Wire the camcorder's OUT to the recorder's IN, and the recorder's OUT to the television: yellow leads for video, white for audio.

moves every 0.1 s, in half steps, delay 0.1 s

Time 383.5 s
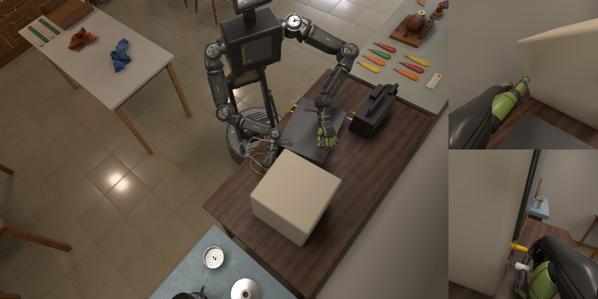C560 R517866411517588455435476428000t517535605i519556608m506545562r490543556l478542550e458818486 L576834432471588461461526588000t564404580i523420604m505416611r487422606l468432591e620786536

Rt503515492i503484489
R498498502t504518490i504482487
hold
hold
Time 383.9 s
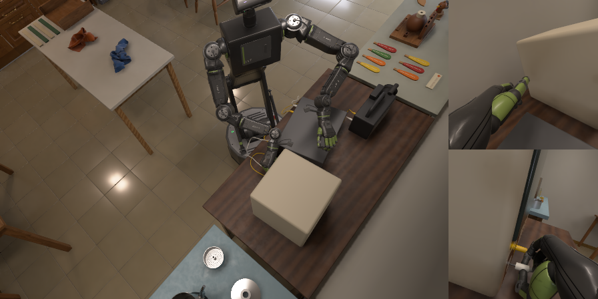C560 R517866411517588455435476428000t517535605i519556607m506545562r490543556l478542550e458818486 L576834432471588462461526588000t564404580i523420604m505416611r487422606l468432591e620786536

hold
hold
hold
R495498503t503513494i503486491
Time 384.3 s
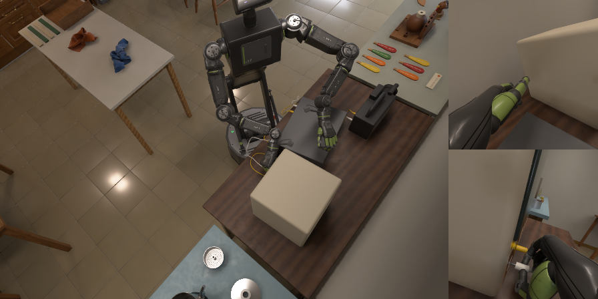C560 R517866411517588455435476428000t517535605i519556607m506545562r490543556l478542550e458818486 L576834432471588461461526588000t564404580i523420604m505416611r487422606l468432591e620786536

R493498507500502500500t503512495i503487492
R493500505i503487492
R494502501
hold
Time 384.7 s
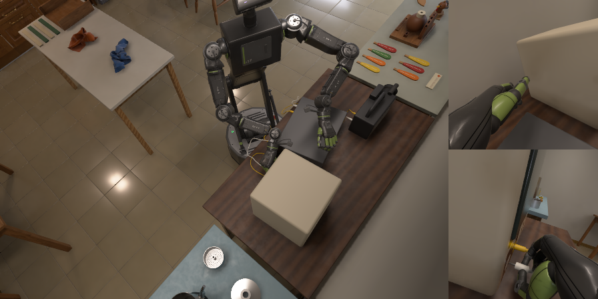C560 R517867411517588455434476429001t518535606i519556607m506545562r490543556l478542550e457818486 L576834432471588461461526588000t564404580i523420604m505416611r487422606l468432591e620786536

R498498500
R500498498
R503498496
R503498496
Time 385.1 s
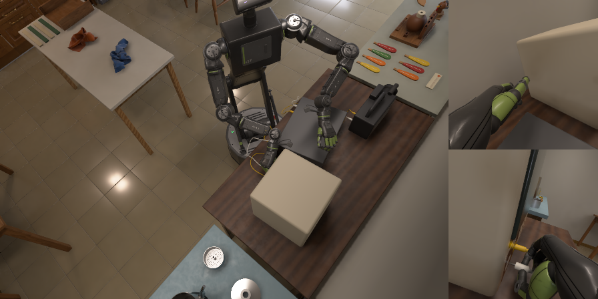C560 R517867411517588455434476429001t518534606i519556607m506545562r490543556l478542550e458818486 L576834432471588461461526588000t564404580i523420604m505416611r487422606l468432591e620786536

R502496498
R504496499t503516491i503485490
Rt503519489i504483488
R498498502t504522486i505479484
